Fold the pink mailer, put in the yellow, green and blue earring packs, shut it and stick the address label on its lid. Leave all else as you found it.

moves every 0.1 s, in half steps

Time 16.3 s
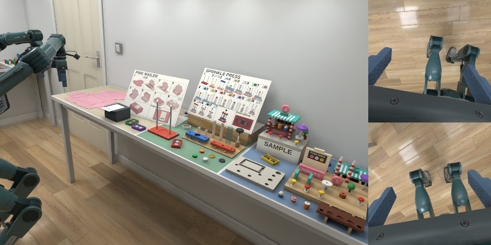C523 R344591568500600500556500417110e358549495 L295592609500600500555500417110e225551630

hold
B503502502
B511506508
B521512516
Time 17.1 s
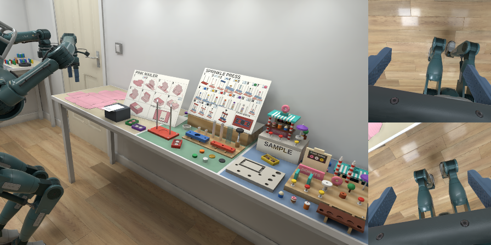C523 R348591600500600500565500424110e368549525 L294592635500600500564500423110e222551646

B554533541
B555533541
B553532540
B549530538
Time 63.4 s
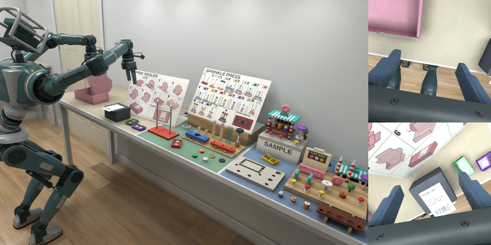C523 R426595618512599508555500417084e401559543 L359597656504600504575500434084e282548672

L559490483503514497500e549512463
L520496496
hold
hold
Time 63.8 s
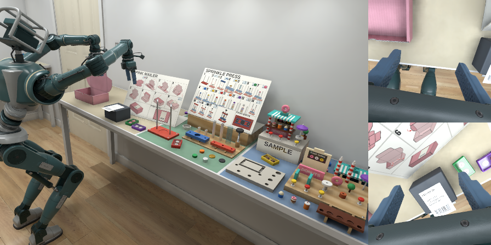C523 R426595618512599508555500416084e401559543 L363596655504600505572500431084e288550667

hold
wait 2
B500499500
B500497500
B500495500
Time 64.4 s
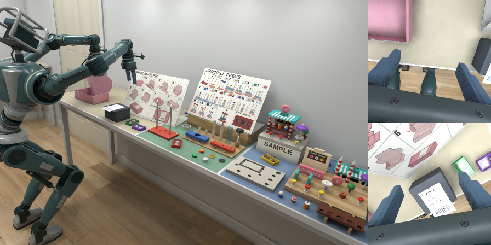C523 R426595617512599508555500416084e401559543 L364596654505600505572500431084e289549667

B500494499
B501493499
B501492500
B501491500
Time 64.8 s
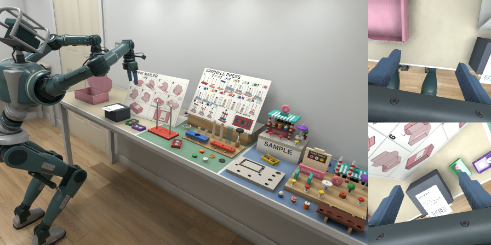C523 R429595616512599508555500416084e404559541 L367596653505600505572500431084e291549665

B501490499
B502488499
B502486499
B502485499
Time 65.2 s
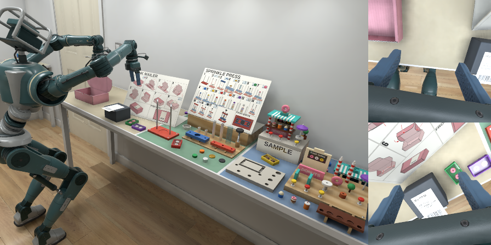C523 R434595613512599508554500416084e408559538 L371596650505600505572500431084e296549662

B502484499
B502483500
B502482499
B503480499
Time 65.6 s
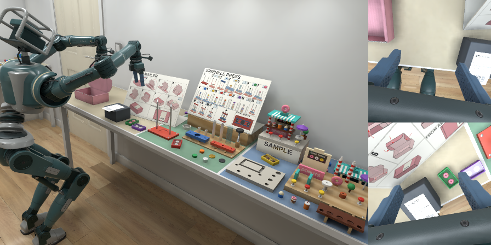C523 R440595608512599508554500416084e414559534 L378596646505600505572500430084e303549658

B503479499
B503478499
B503477498
R500500500 B503476499
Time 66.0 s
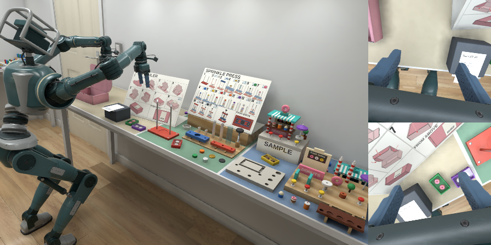C523 R448595603512599508554500416084e423559528 L385596641505600505572500430084e311549653

B503475499
B503473499
B503472498
B503471498
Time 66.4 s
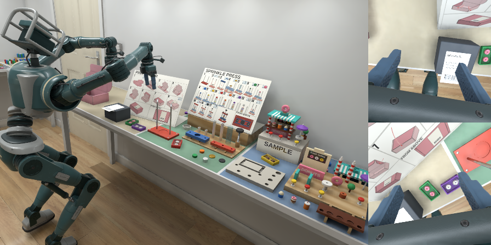C523 R459595596512599508554500416084e433559521 L397596634505600505571500430084e322549647

B504471498
B504470498
B504469498
B504467499
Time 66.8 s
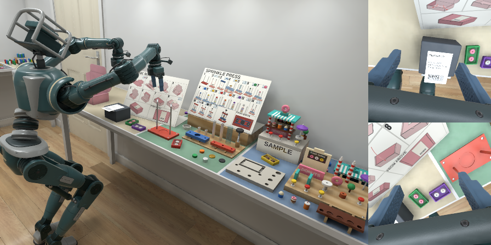C523 R470595588512599508553500415084e444559514 L408596626505600505571500429084e334549640

B504466499
B504466498
B504466498
B505465498
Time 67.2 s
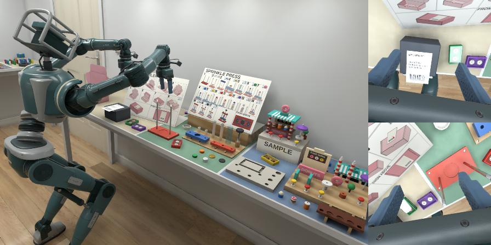C523 R482595580512599508553500415084e456559505 L420596619505600505570500429084e347549632

B505464498
B504463498
B504463498
B505462498
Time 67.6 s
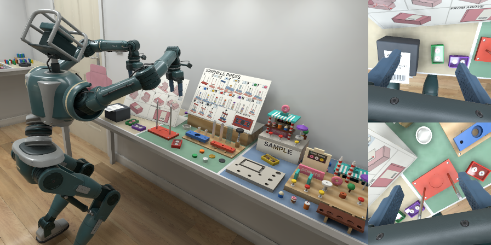C523 R497595569512599508552500415084e470559496 L436596608505600505570500429084e361549623

B505462498
B505461498
B505461498
B505460498
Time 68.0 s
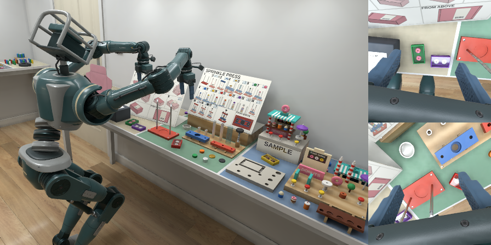C523 R512595559512599508552500414084e484559486 L451596599505600505570500428084e376549614

B505460497
B505460497
B505460498
B505459498
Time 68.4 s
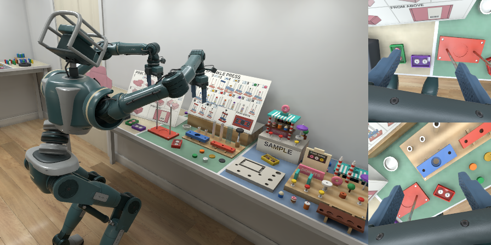C523 R527595548512599507551500414084e498559475 L466596588505600505569500428084e392549604

B505459498
B505459498
B505459498
B505459497
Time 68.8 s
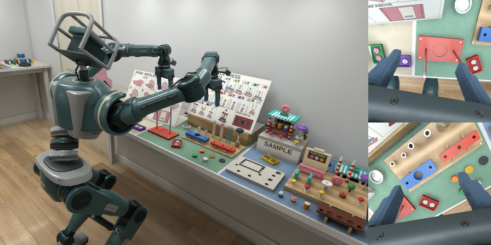C523 R542595537512599507550500414084e513559464 L482596578505600505569500427084e407549594

B505459497
B505459498
B505459498
B505459498
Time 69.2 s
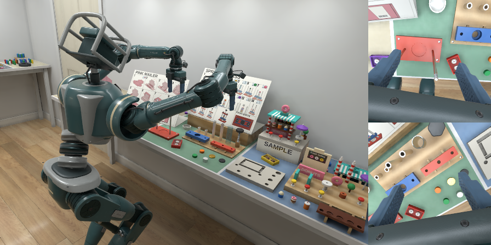C523 R558595526512599507550500413084e528559453 L497596567505600505568500427084e423549583

B505459498
B505460498
B505460498
B505461498
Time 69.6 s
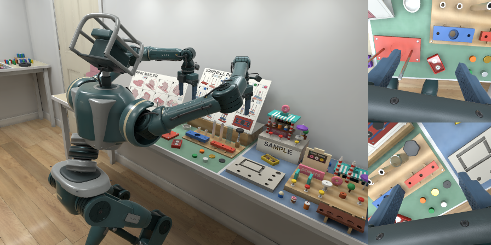C523 R573595515513599507549500413084e543559442 L513596556505600505568500426084e438549573

B505461498
B505461497
B504461498
B504462498
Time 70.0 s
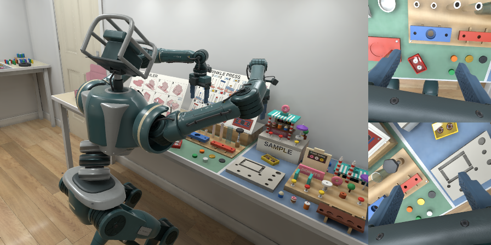C523 R587595504513599507549500413084e557559431 L527596545505600505567500426084e453549563

B505463498
B505464498
B504464498
B504465498
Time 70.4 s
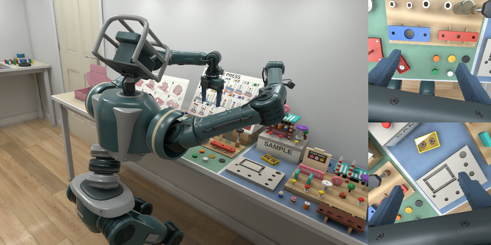C523 R601595494513599507548500412084e569559421 L541596536505600505567500425084e467549553

B504465498
B505466498
B504467498
B504468498
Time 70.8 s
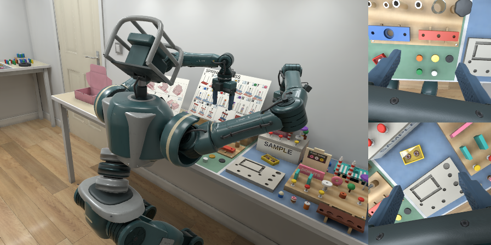C523 R613595484513599507548500412084e582559412 L554596526505600505566500425084e480549545

B504469498
B504470499
B504471499
B503471498
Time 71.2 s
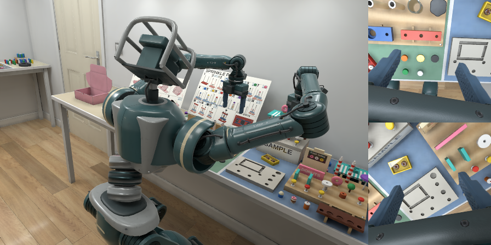C523 R624595475513599507547500412084e592559403 L565596518505600505566500425084e491549537

B503472498
B503474499
B503475499
B503476499
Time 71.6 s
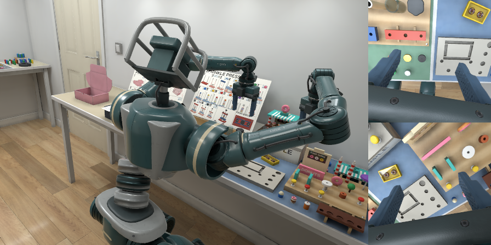C523 R634595468513599507547500412084e602559396 L575596510505600505565500424084e501549529

B503477498
B503478498
B503479499
B503480499
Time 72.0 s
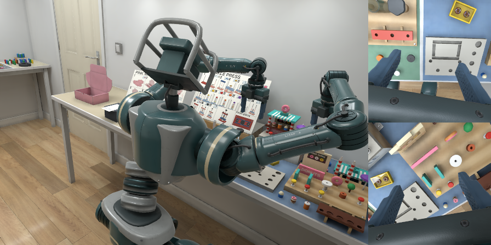C523 R642595461513599507546500411084e609559389 L583596504505600505565500424084e509549524

B502482499
B502483499
B502484499
B502485499
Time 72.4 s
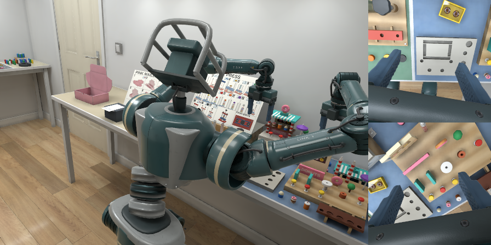C523 R648595456513599507546500411084e615559384 L589596499505600505565500424084e516549519

B501487500
B501488500
B501490499
B502491499
